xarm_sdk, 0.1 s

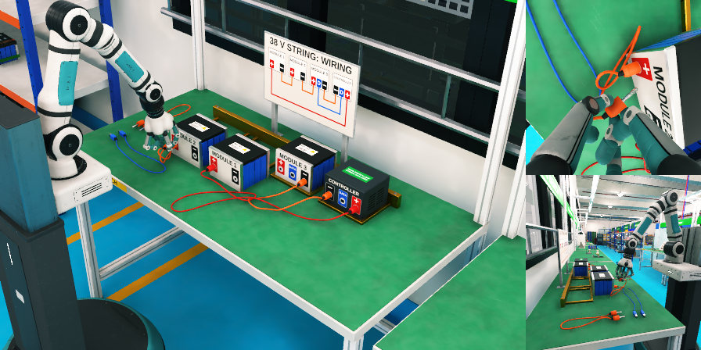R 479 32 87, 24 6 -97, 30 -95 2, 18, tips 0 -13 150, -18 8 92, 10 16 146, -9 17 146, -26 -8 108. Base. Camera -843 -1760 1394, 60 59 -54, 71 -71 1
arm.set_servo_cartesian([479.3, 31.9, 87.2, 178.8, -14.5, 17.9])
arm.set_gripper_position(97)
arm.move_thumb(0.0, -12.9, 150.0)
arm.move_index(-17.7, 8.2, 92.3)
arm.move_middle(9.5, 16.5, 145.6)
arm.move_ring(-9.3, 16.6, 145.5)
arm.move_little(-25.6, -8.1, 108.4)
base.move(0.0, 0.0, 0.0)

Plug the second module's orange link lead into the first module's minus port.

arm.set_servo_cartesian([474.6, -16.4, 86.0, 179.1, -14.4, 14.5])
arm.set_gripper_position(15)
arm.move_thumb(0.0, 12.3, 134.3)
arm.move_index(-17.8, 8.2, 92.0)
arm.move_middle(1.7, 1.5, 136.2)
arm.move_ring(-2.3, 1.2, 136.4)
arm.move_little(-26.3, -8.1, 108.7)
base.move(-0.1, 0.1, 0.0)
